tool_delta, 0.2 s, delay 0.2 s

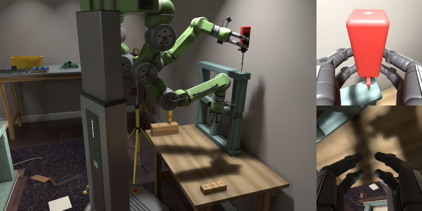R 312 516 1256, -5 98 20, -17 19 -97, 20, tips 19 -19 147, 18 18 147, -18 18 146, -18 -18 146. L 452 82 1323, 95 32 -3, -4 3 -100, 35, tips 19 24 146, 18 -27 146, -18 -26 146, -18 25 146. Base. Camera 743, 0 31 95, 100 -1 0

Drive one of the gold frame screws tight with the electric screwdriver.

R501500500500500500500t500500500i500501500m500500500r500500500 L486500508500498500485t500472488i500541480m500540480r500461481 B500500500
